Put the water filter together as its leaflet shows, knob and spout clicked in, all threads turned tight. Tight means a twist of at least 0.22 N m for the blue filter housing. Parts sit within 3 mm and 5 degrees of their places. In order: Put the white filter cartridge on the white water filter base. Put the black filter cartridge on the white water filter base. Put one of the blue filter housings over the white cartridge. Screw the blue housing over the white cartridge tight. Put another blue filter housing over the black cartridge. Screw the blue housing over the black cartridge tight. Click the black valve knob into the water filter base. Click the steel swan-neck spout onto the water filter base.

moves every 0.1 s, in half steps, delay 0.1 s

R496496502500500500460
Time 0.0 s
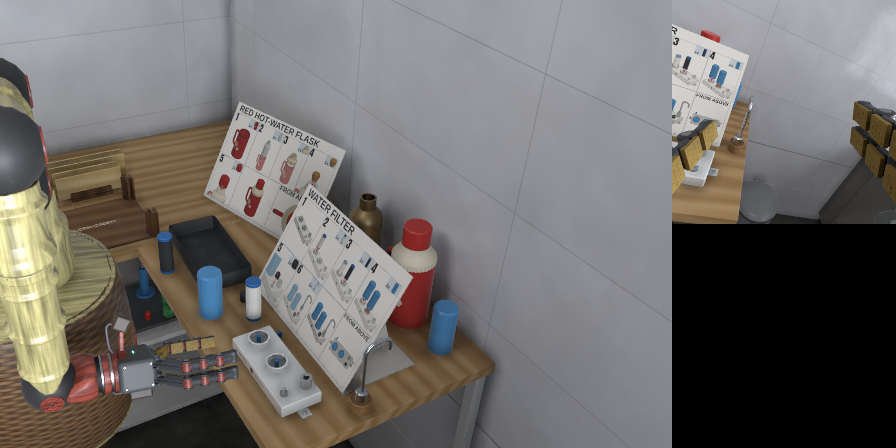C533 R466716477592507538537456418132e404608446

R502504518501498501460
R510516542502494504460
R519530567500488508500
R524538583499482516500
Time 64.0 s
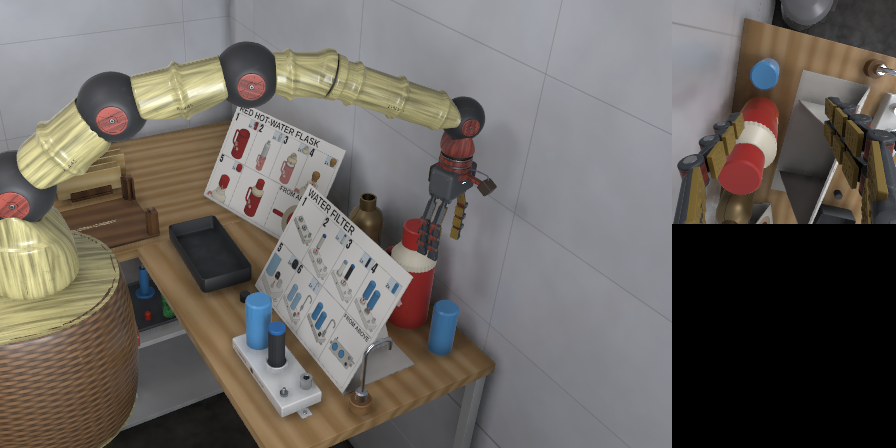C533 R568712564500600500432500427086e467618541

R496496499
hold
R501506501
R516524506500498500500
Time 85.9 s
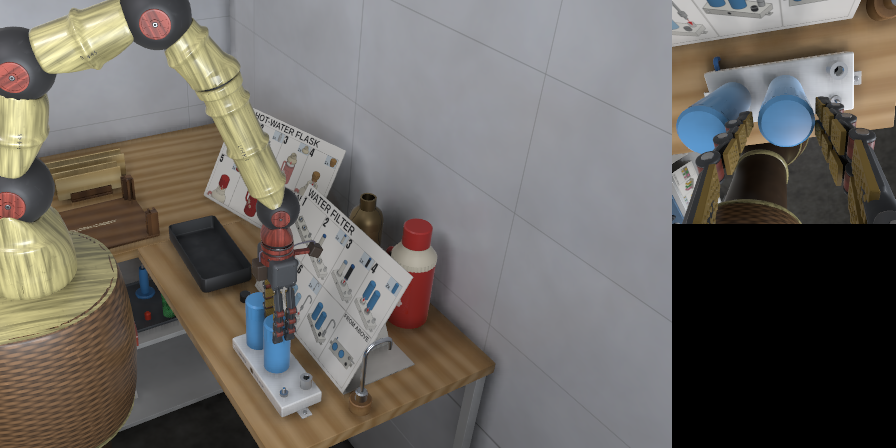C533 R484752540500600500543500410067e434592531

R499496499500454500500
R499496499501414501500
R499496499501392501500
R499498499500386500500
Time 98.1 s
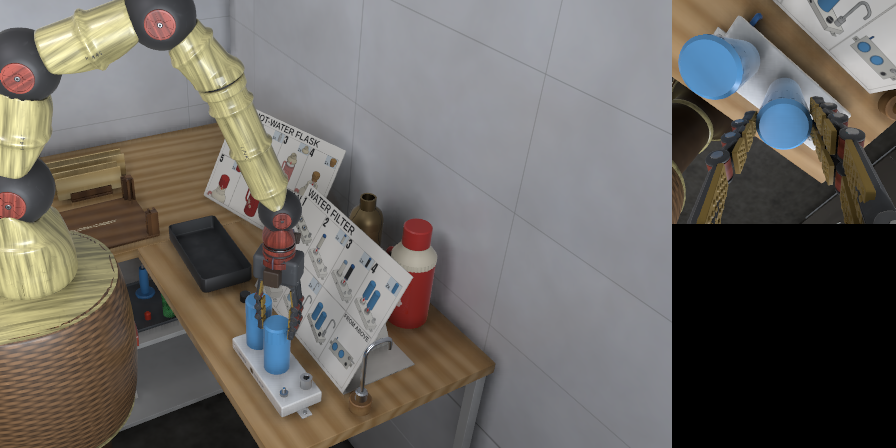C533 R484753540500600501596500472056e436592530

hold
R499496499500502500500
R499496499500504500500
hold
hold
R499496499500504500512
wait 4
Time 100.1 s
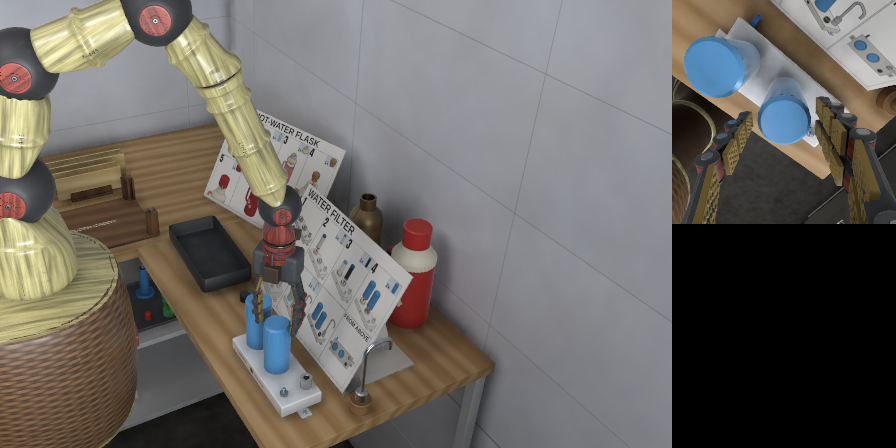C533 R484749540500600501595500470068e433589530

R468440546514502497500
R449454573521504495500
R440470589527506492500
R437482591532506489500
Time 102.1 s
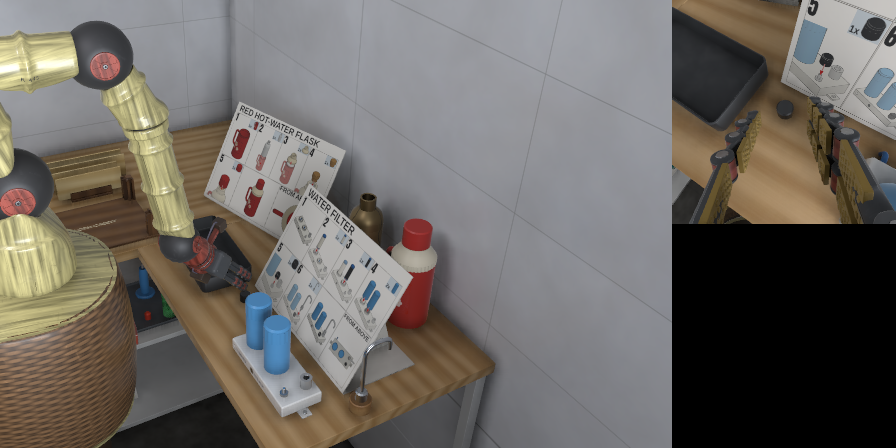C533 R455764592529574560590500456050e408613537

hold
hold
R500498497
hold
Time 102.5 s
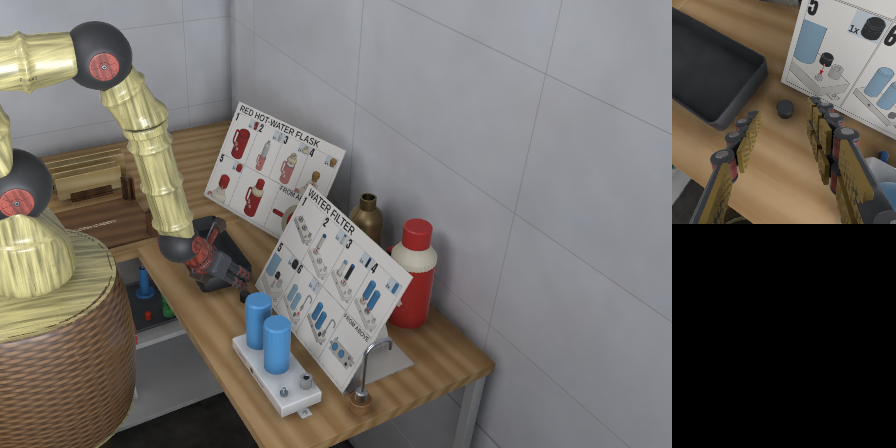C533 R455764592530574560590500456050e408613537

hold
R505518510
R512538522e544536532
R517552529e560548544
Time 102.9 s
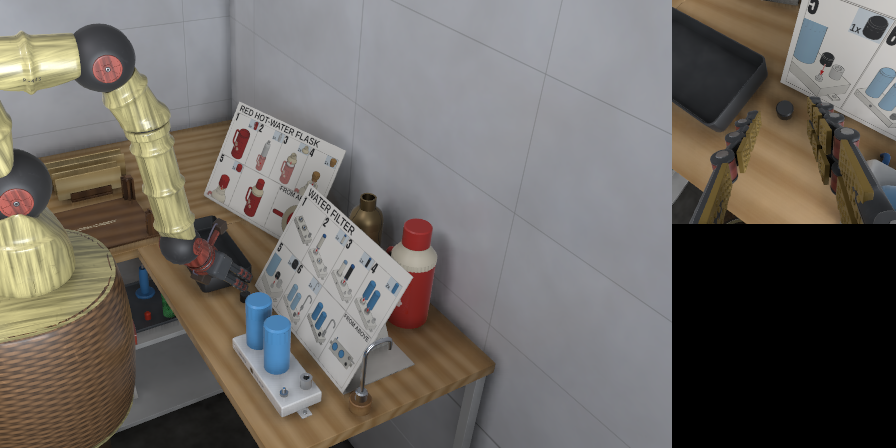C533 R456767593530574560590500456050e410614538

R518554530e561546549
R514550526e557544547
R509542522e547540541
R506530517e534532531
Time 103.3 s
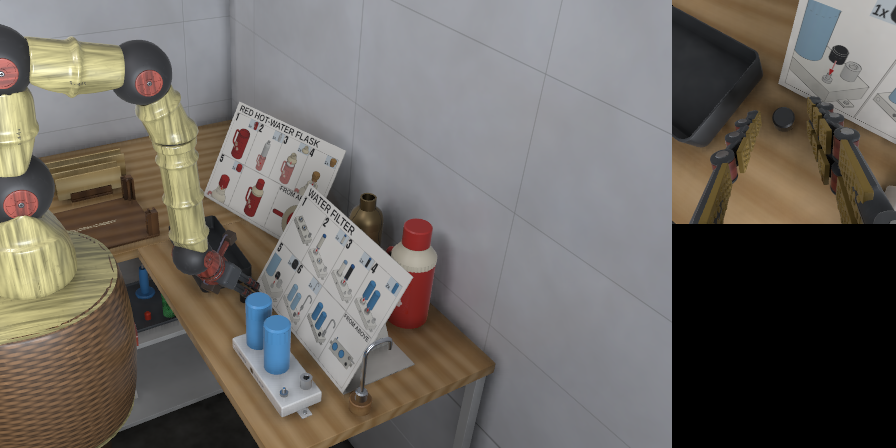C533 R460778600529575560590500456050e421623547

R505522510e523526522
R503510506
R501502501
hold
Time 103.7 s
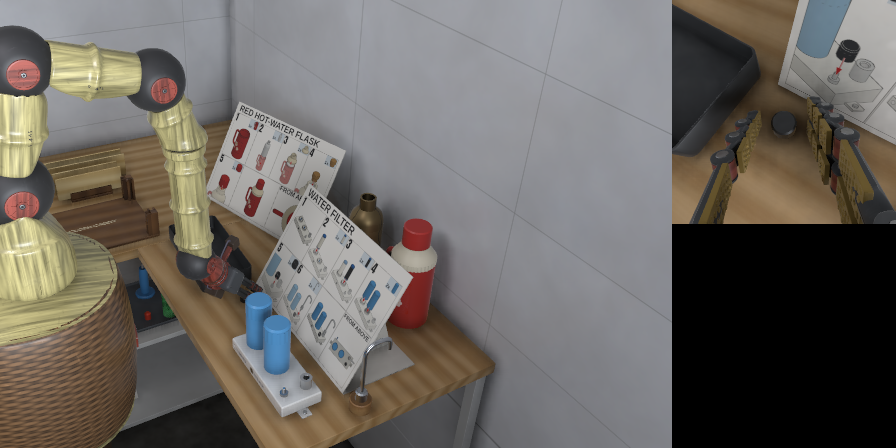C533 R461783603530574560590500456050e426628552

R498496496500498500464
hold
R500496497500500500500
R499498499
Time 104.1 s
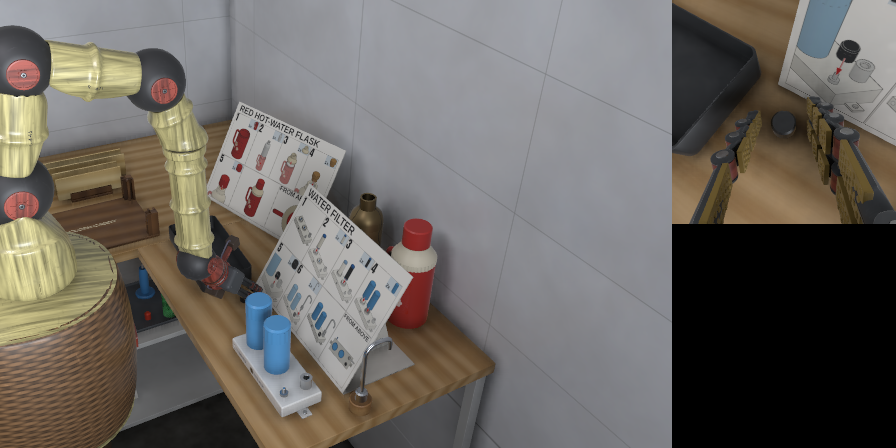C533 R461783602529574560590500457048e426628552

hold
hold
hold
hold
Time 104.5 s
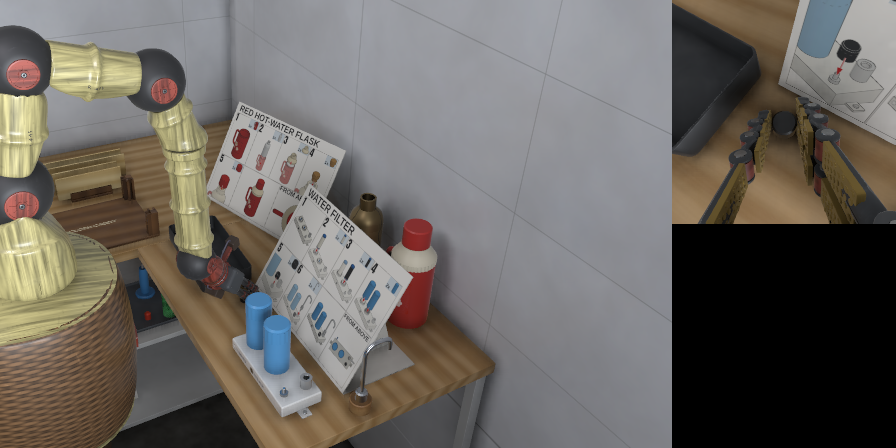C533 R461783603529574560590500456026e426629552

hold
hold
hold
hold
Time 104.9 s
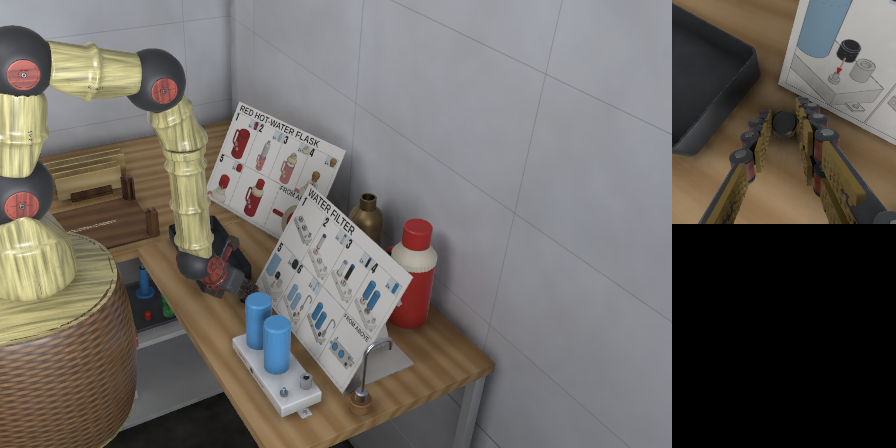C533 R461783603529574560590500456026e426628552

hold
hold
R500494497
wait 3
R500468494
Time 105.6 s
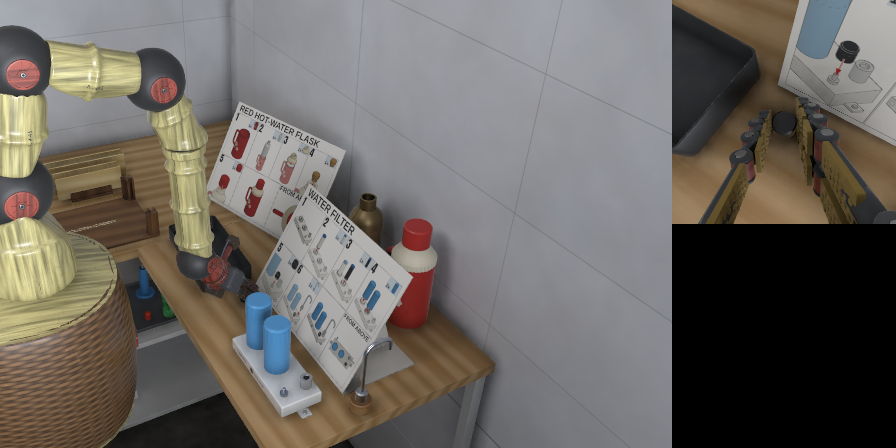C533 R461782603529574560590500456026e426628552

R501436490500502500500
R506408476500504500500
R510400463500508500500
R514396453501510501500
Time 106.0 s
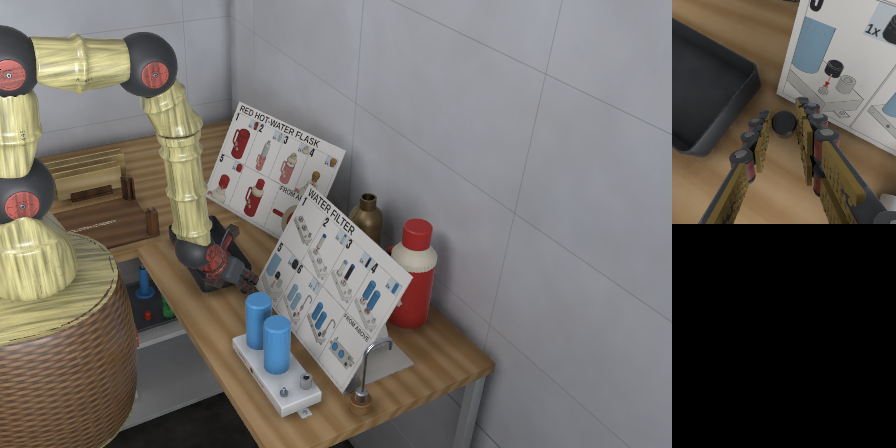C533 R461772600530574559589500455026e422618549

R518398448500512500500
R520404440500512500500
R523410431500514500500
R527424418500514500500
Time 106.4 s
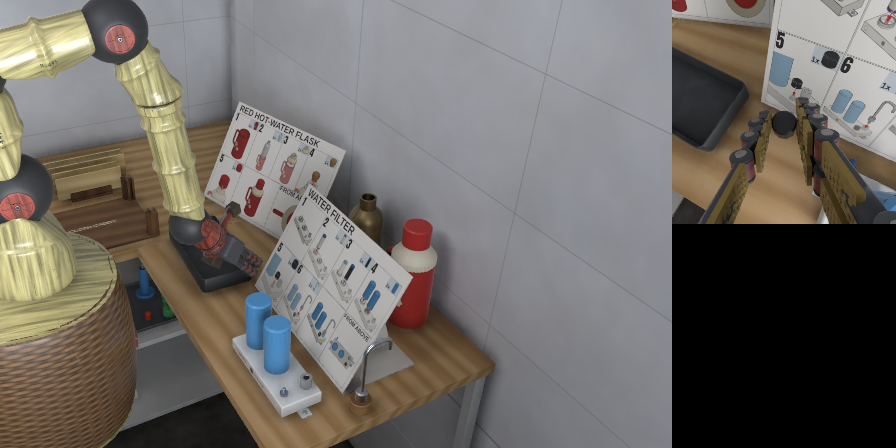C533 R464751590535574557585500448026e414600538

R531436408500514500500
R532452398500516500500
R533464394500516500500
R533476391499516501500
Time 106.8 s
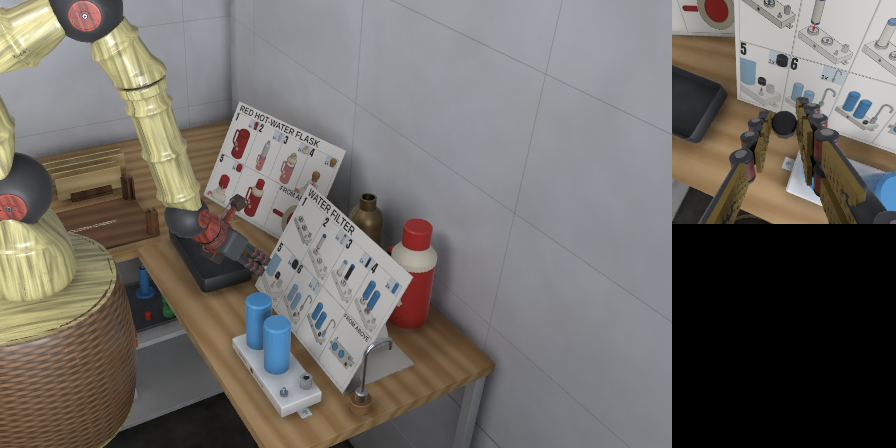C533 R470738572541574554580500440026e409589527

R534486390499518501500
R535492388500518500500
R533500388499518499500
R535506388497516500500
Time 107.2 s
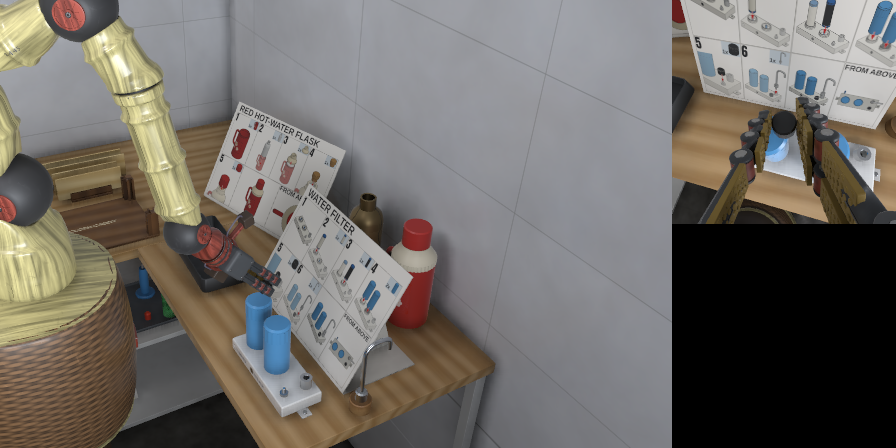C533 R477735549546574549572501431026e411586517

R533516391497516500500
R532530396499516499500
R528548406499516499500
R517574434499514501500
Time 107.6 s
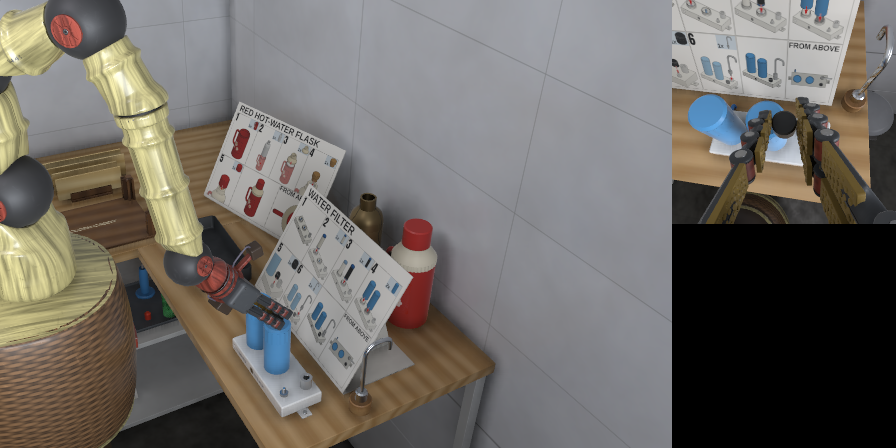C533 R484737530551574544566500425026e416589506

R507594466499514501500
R501596487497512500500
R497584497496510499500
R494568500499508499500
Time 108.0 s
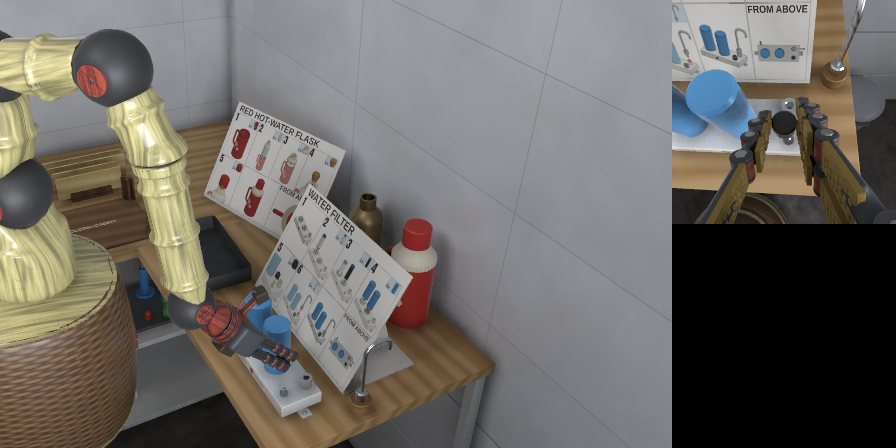C533 R488756518554574540558501418026e426604499

R494552500
R496528499
R497508500
hold
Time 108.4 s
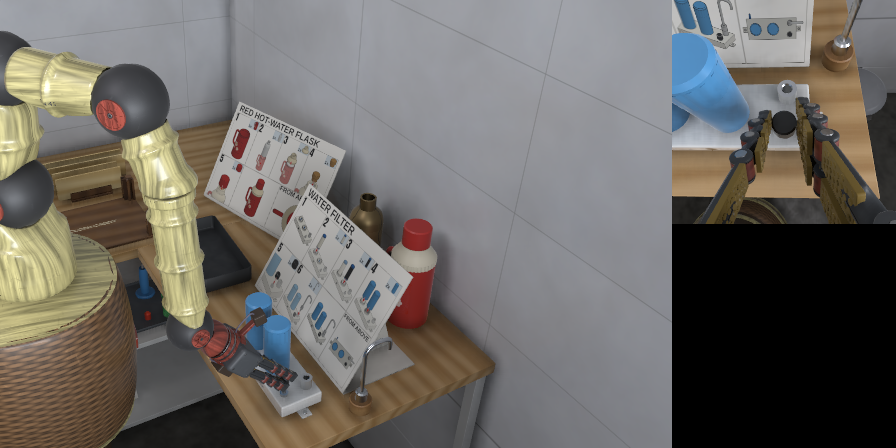C533 R488768518556574538555501417026e431615498

R496498502
hold
hold
R497498503
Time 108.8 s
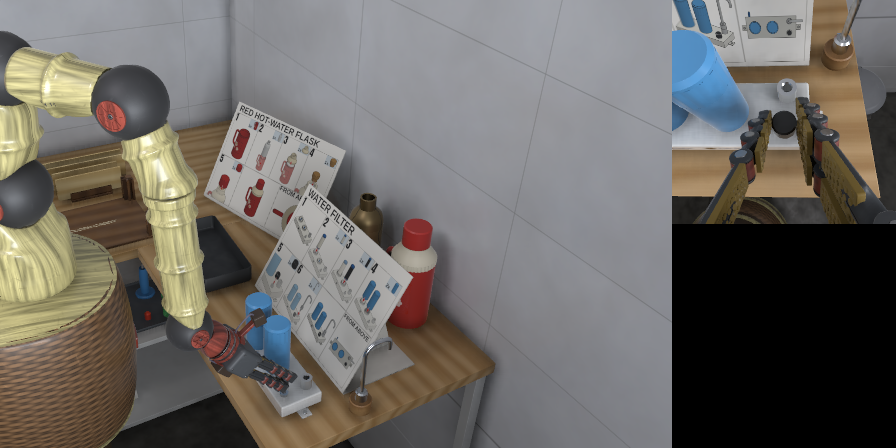C533 R488768518556574537555500416026e431615498

hold
hold
hold
R499498501
R503502500497500500500
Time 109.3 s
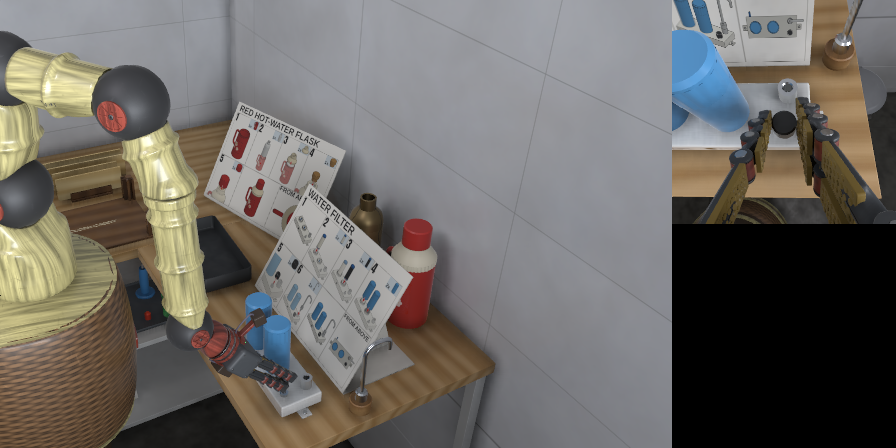C533 R488768518556574537555500416026e431615498

R506504500
R504506501
R500506500
R497508500
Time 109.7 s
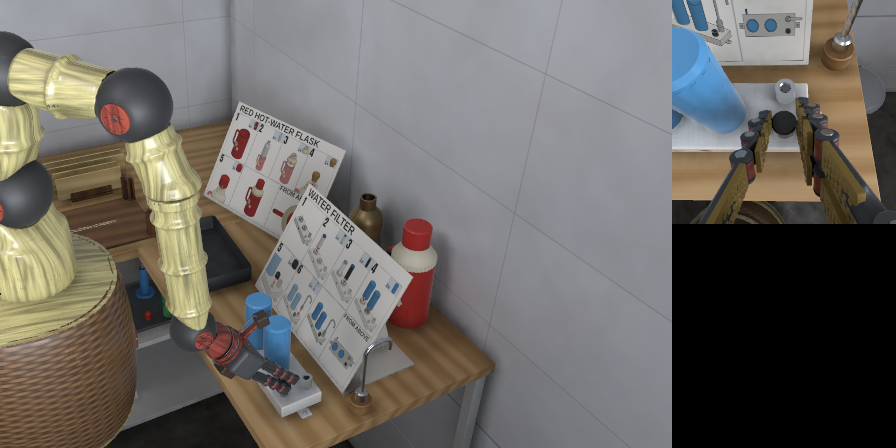C533 R489770518556575536555500417026e432616499

R497508500
R497508500
R499508501
R497510503
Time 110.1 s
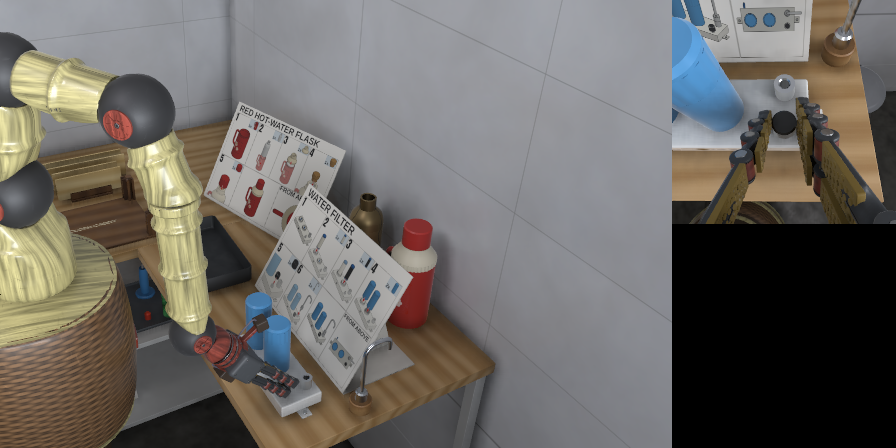C533 R489772518556575536555500416026e432618498

hold
hold
hold
R499502501
R499508501
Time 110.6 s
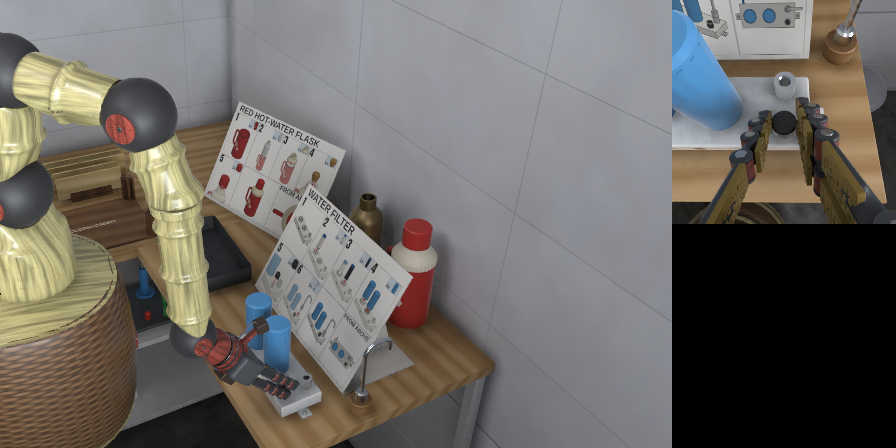C533 R489773518556575536555499416026e433619498

R499510501
R499514501
R499516501
hold
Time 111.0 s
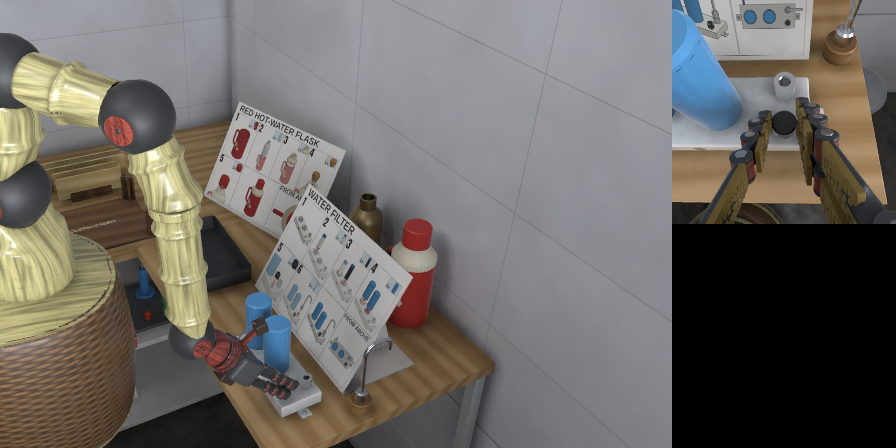C533 R489774518556574537555499417026e434620498

hold
R497508503
R497500503
R497496503
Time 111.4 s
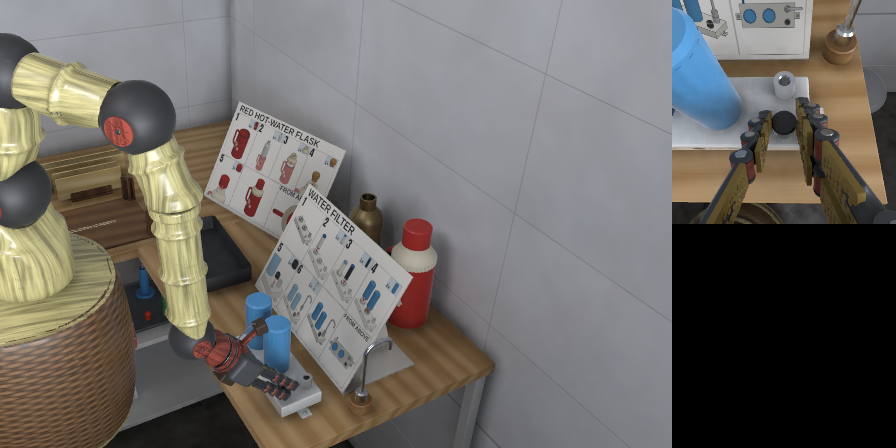C533 R489774518556574536555499416026e434620498

hold
R499494501
hold
hold
R497496500
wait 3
R496496502500500500514
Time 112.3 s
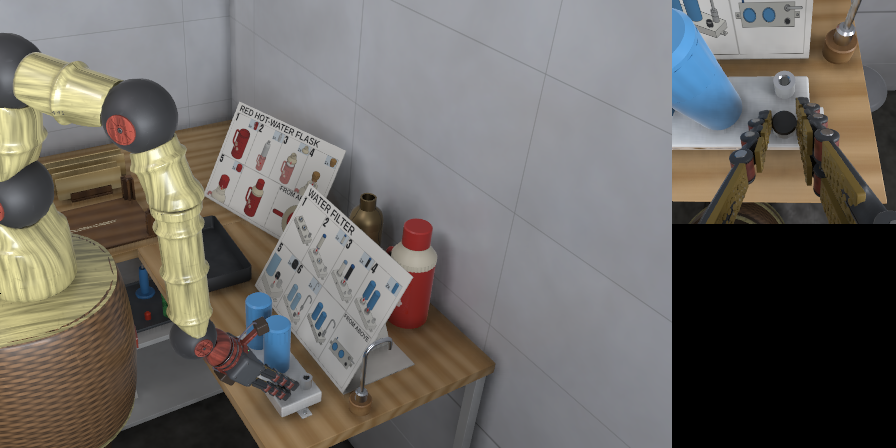C533 R489774518556575536555499416026e433620498

hold
hold
hold
hold
hold
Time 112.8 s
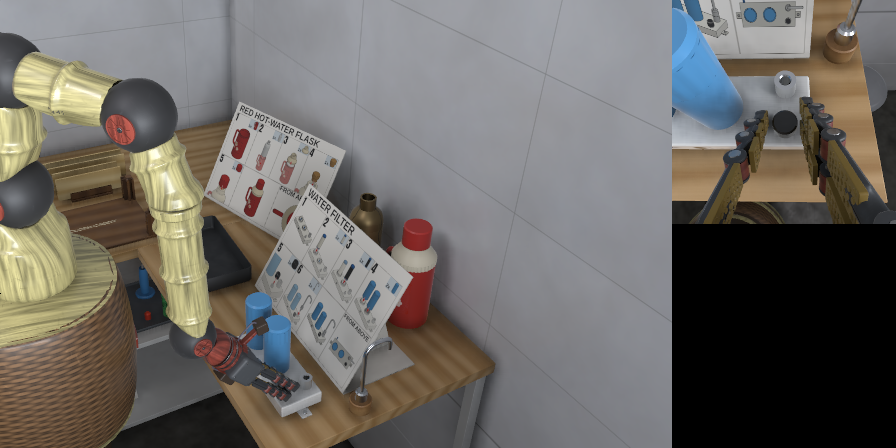C533 R489774518556575536555500416038e433620498

hold
hold
R490478496
R483456489
R482434481
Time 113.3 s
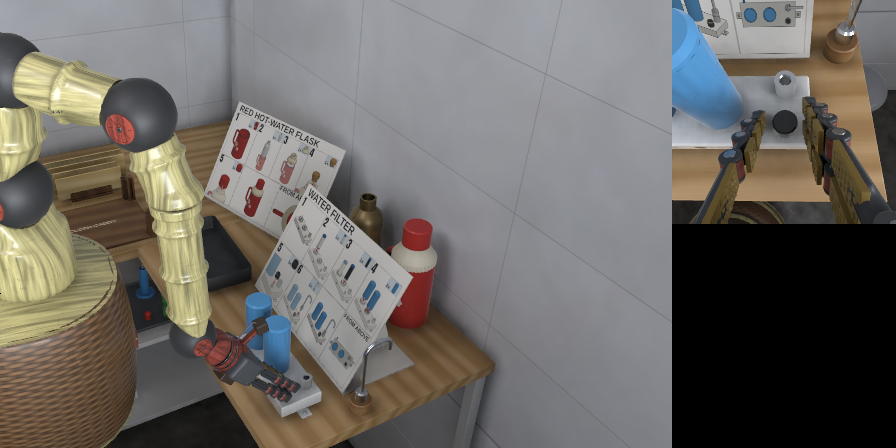C533 R488773517556575536555500416040e432618498

R495424476501498499500
R533430476503492497500
R571444479504488496500
R596458482505484494500
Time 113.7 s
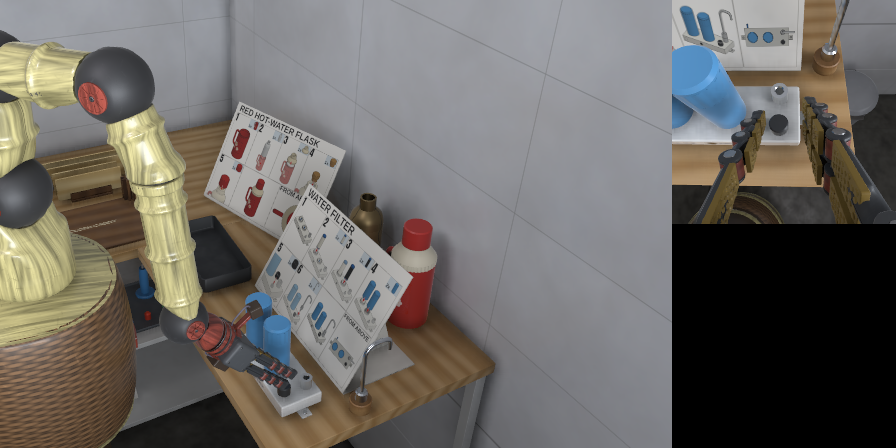C533 R488759513556574538557499418040e427607496

R597464484505482494500
R587470485505484494500
R573472489505488494500
R556478492504490496500
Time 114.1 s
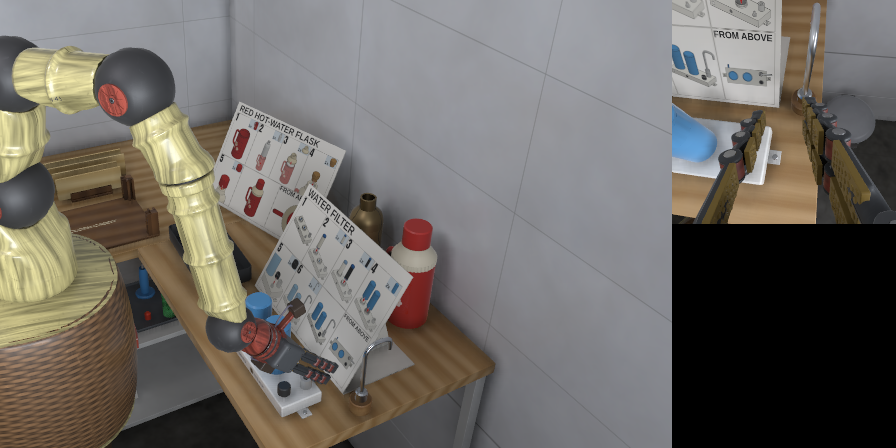C533 R508752510553570547566500425040e435606492

R544482494
R524488498500498497500
hold
hold
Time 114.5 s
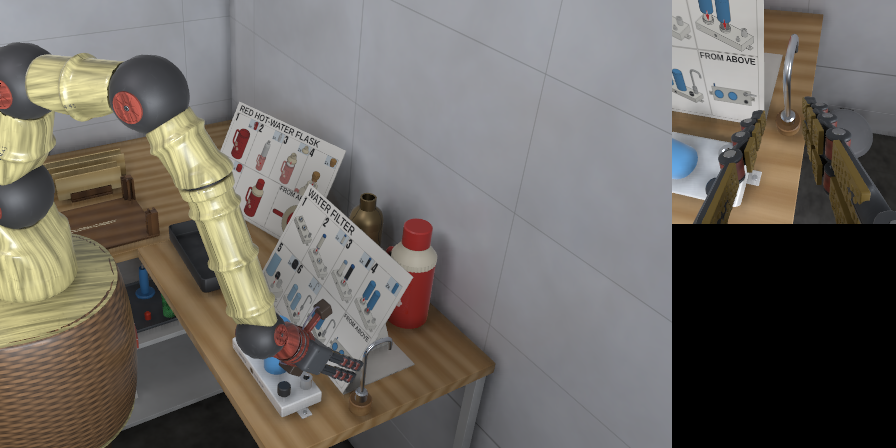C533 R518749508552569551570500428040e439607490

hold
hold
hold
R513514512500500500494
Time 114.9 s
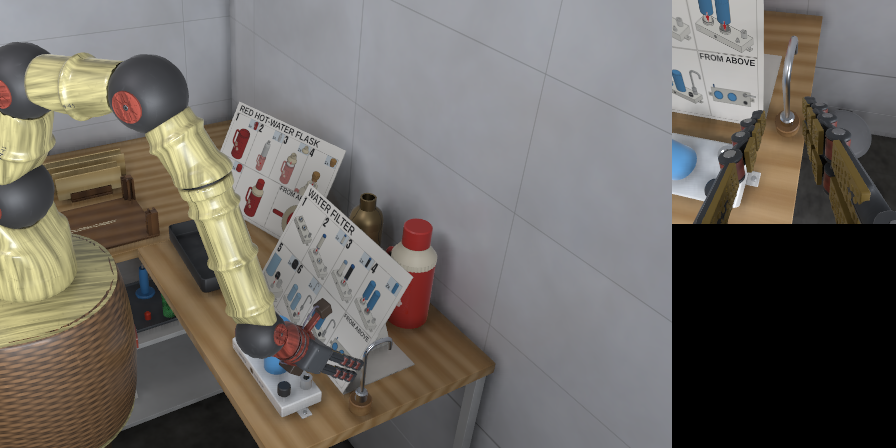C533 R518748508553568551570500428040e439607490

R528528523
R535540533
R537540534
R531538534
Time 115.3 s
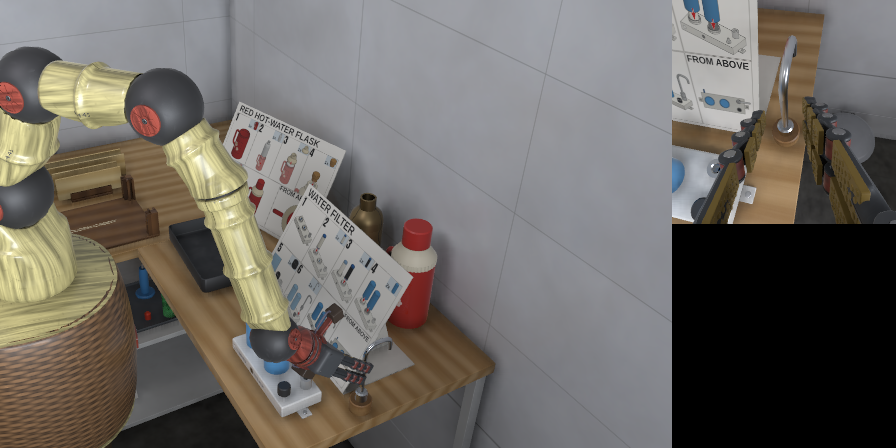C533 R524755513552569551570500428039e444613492

R525532529
R518524522
R513516515
R506508508
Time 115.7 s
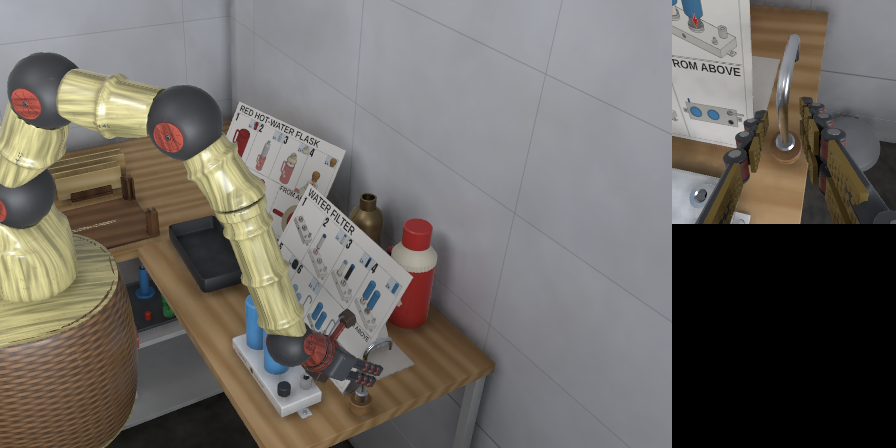C533 R530762519552568551570500428034e450620495

R500500503
hold
R496496502500500500466
hold
